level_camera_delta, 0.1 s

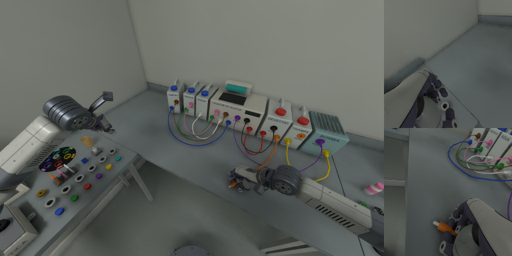R 191 584 248, -26 96 -14, -47 0 88, 0, tips 18 37 105, 18 59 108, 6 43 68, -10 40 60, -21 40 55. L -340 384 397, 22 96 19, 67 0 -74, 13, tips 17 -28 107, 17 -67 108, 7 -44 74, -10 -40 66, -21 -39 60. Base. Head 0 43. Camera 580, 0 68 73, 100 0 0

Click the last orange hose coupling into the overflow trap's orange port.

R500499500500500500501t503527478i507471476m500500497r500500497l500500499 L500500500500500500501t500501499i499500500m500500500r500500500l500500500 B500500500
